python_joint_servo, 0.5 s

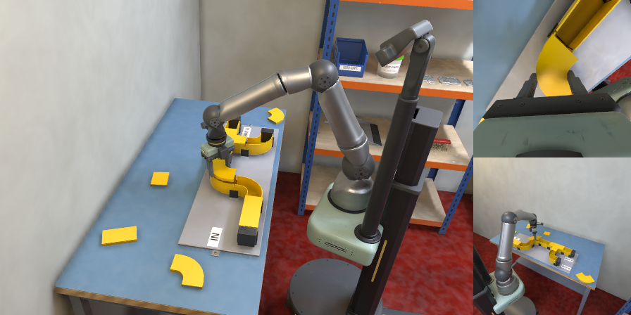R joints -28 23 4 97 -5 65 -121, 469 246 98, -5 -8 -100, -42 -90 10, 61. Torso joints 398. Base. Camera -139 1255 980, 39 -72 -58, -87 -49 3
arm.servo_j([-0.488, 0.394, 0.071, 1.692, -0.083, 1.141, -2.113])
arm.gripper.move(0.061)
torso.move(0.398)
base.move(0.000, 0.000, 0.000)

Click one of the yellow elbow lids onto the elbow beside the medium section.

arm.servo_j([-0.483, 0.405, 0.069, 1.697, -0.088, 1.124, -2.116])
arm.gripper.move(0.051)
